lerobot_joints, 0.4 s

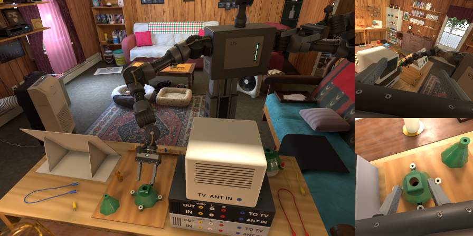R joints 47 70 -77 86 -23 -31 -71, 564 -603 866, 60 -25 -76, -39 -92 0, 58. L joints 78 54 -35 138 -41 15 -65, 381 98 1392, 12 -98 -14, -99 -12 0, 110. Torso joints 815. Camera 1217 -547 1600, -83 13 -54, 17 98 -3
{"right_j1.pos": 47.5, "right_j2.pos": 69.7, "right_j3.pos": -76.7, "right_j4.pos": 85.8, "right_j5.pos": -23.2, "right_j6.pos": -30.7, "right_j7.pos": -70.5, "right_grip.pos": 53, "left_j1.pos": 78.2, "left_j2.pos": 54.4, "left_j3.pos": -34.8, "left_j4.pos": 137.9, "left_j5.pos": -40.5, "left_j6.pos": 14.6, "left_j7.pos": -64.8, "left_grip.pos": 100, "t1.pos": 815.1}

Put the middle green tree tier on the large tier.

{"right_j1.pos": 46.8, "right_j2.pos": 65.3, "right_j3.pos": -77.1, "right_j4.pos": 77.7, "right_j5.pos": -20.1, "right_j6.pos": -28.0, "right_j7.pos": -73.2, "right_grip.pos": 53, "left_j1.pos": 78.2, "left_j2.pos": 54.4, "left_j3.pos": -34.8, "left_j4.pos": 137.9, "left_j5.pos": -40.5, "left_j6.pos": 14.6, "left_j7.pos": -64.8, "left_grip.pos": 100, "t1.pos": 815.1}
